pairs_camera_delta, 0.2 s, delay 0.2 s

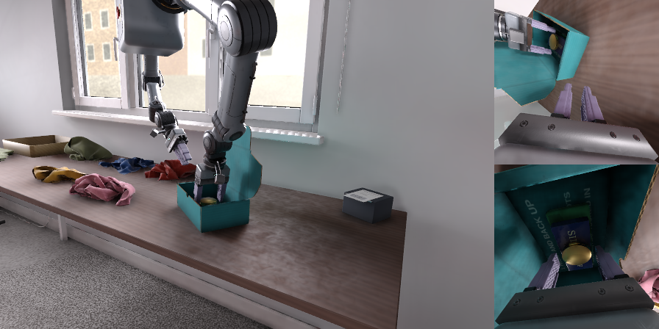R -124 109 955, -18 86 48, -88 8 -48, 68. L -241 -18 1155, 49 81 -33, -50 57 65, 22. Base. Camera 387, 4 -97 -23

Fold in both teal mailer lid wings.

R: position x=+1 y=-27 z=-6 | L: position x=+0 y=+0 z=+0 | base forward=+0 left=+0 turn_left=+0.0
